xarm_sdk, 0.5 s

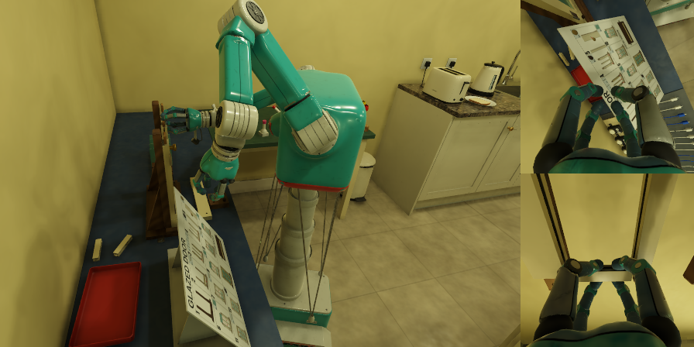R 533 56 1123, 92 40 2, -30 63 72, 21, tips 0 -17 122, 18 0 123, 0 18 123, -19 0 122. L 274 441 1139, 30 -15 -94, -81 -56 -16, 19, tips 0 16 123, 17 0 123, 0 -16 123, -17 0 123. Base. Camera 123 1025 1585, 5 -84 -55, -99 -11 7
right.set_servo_cartesian([533.3, 56.2, 1122.8, 88.1, 44.3, 112.3])
right.set_gripper_position(145)
right.move_thumb(0.0, -16.7, 122.2)
right.move_index(17.8, 0.0, 122.5)
right.move_middle(0.0, 18.1, 122.6)
right.move_ring(-18.7, 0.0, 122.3)
left.set_servo_cartesian([274.1, 441.3, 1139.1, -170.1, -16.8, -58.6])
left.set_gripper_position(131)
left.move_thumb(0.0, 16.4, 122.9)
left.move_index(16.7, 0.0, 123.1)
left.move_middle(0.0, -16.4, 122.9)
left.move_ring(-16.9, 0.0, 123.0)
base.move(0.0, 0.0, 0.0)

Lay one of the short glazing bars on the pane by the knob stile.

right.set_servo_cartesian([533.1, 56.2, 1085.2, 88.1, 44.4, 112.3])
right.set_gripper_position(43)
right.move_thumb(0.0, -3.7, 115.2)
right.move_index(-4.2, 3.0, 109.5)
right.move_middle(-1.0, -5.9, 107.7)
right.move_ring(4.4, 3.0, 108.4)
left.set_servo_cartesian([274.1, 441.2, 1139.2, -170.1, -16.8, -58.6])
left.set_gripper_position(130)
left.move_thumb(0.0, 16.1, 122.8)
left.move_index(17.6, 0.0, 123.1)
left.move_middle(0.0, -17.1, 123.4)
left.move_ring(-17.0, 0.0, 123.0)
base.move(0.1, 0.0, 0.0)
